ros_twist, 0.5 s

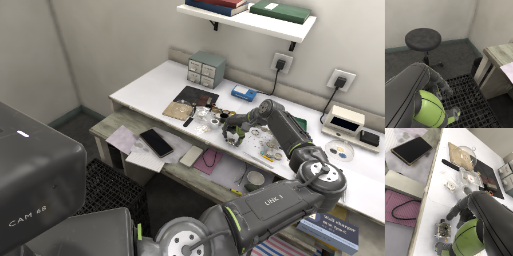R 468 -520 916, 0 1 -100, 87 49 0, 28, tips 15 16 125, 15 74 126, 7 44 70, -10 41 63, -22 39 57. L 433 67 885, 39 -50 -77, -73 -68 7, 13, tips 15 -27 124, 16 -67 125, 6 -43 74, -10 -40 66, -21 -39 60. Camera -110 -171 1544, 71 -23 -67, -25 -97 7

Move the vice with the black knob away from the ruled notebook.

right_twist: {linear: {x: 0.000, y: 0.000, z: 0.030}, angular: {x: 0.00, y: 0.00, z: 0.00}}
right_gripper: {position: 0.026}
right_thumb: {thumb_x: 0.000, thumb_y: 0.010, thumb_z: 0.000}
right_index: {index_x: 0.000, index_y: -0.003, index_z: 0.000}
right_middle: {middle_x: -0.001, middle_y: 0.000, middle_z: 0.005}
right_ring: {ring_x: 0.000, ring_y: 0.000, ring_z: 0.004}
right_little: {little_x: 0.001, little_y: 0.000, little_z: 0.003}
left_twist: {linear: {x: 0.000, y: 0.000, z: 0.000}, angular: {x: 0.00, y: 0.00, z: 0.00}}
left_gripper: {position: 0.013}
left_thumb: {thumb_x: 0.000, thumb_y: 0.000, thumb_z: 0.000}
left_index: {index_x: 0.000, index_y: 0.000, index_z: 0.000}
left_middle: {middle_x: 0.000, middle_y: 0.000, middle_z: 0.000}
left_ring: {ring_x: 0.000, ring_y: 0.000, ring_z: 0.000}
left_little: {little_x: 0.000, little_y: 0.000, little_z: 0.000}
